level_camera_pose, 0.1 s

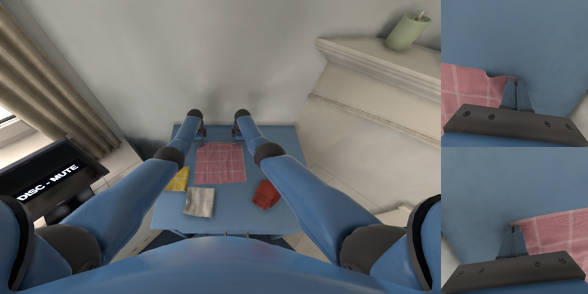R 107 799 566, 0 100 1, 2 1 -100, 3. L -123 798 563, 0 100 0, -2 0 100, 6. Base. Head 0 56. Camera 988, 0 83 56, 100 0 0
R527700392500600501502501400003 L469700391500600500498500600006 B500500500 E500500

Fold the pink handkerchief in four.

R527701390500600501502501400000 L469700390500600500498500600007
